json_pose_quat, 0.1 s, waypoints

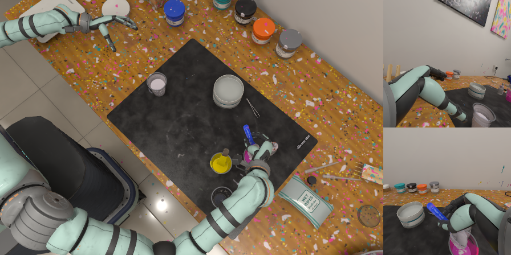R 602 -419 914, 20 70 -68, 97 -23 4, 11, tips 13 27 104, 18 50 105, 4 51 105. L 549 99 936, 10 -89 -45, -96 3 -27, 81, tips 13 10 103, 18 -89 104, 3 -89 105. Camera 305 -476 1808, 21 22 -95, 72 -70 -1
{"right": {"position": [0.602, -0.419, 0.914], "rotation": [0.233, -0.716, -0.574, -0.323], "gripper": 0.011, "thumb": [0.013, 0.027, 0.104], "index": [0.018, 0.050, 0.105], "middle": [0.004, 0.051, 0.105]}, "left": {"position": [0.549, 0.099, 0.936], "rotation": [0.283, 0.540, -0.660, 0.439], "gripper": 0.081, "thumb": [0.013, 0.010, 0.103], "index": [0.018, -0.089, 0.104], "middle": [0.003, -0.089, 0.105]}}

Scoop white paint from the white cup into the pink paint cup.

{"right": {"position": [0.595, -0.442, 0.924], "rotation": [0.343, -0.634, -0.508, -0.471], "gripper": 0.000, "thumb": [0.015, 0.044, 0.099], "index": [0.017, 0.040, 0.102], "middle": [0.004, 0.046, 0.103]}, "left": {"position": [0.548, 0.099, 0.936], "rotation": [0.283, 0.540, -0.661, 0.438]}}
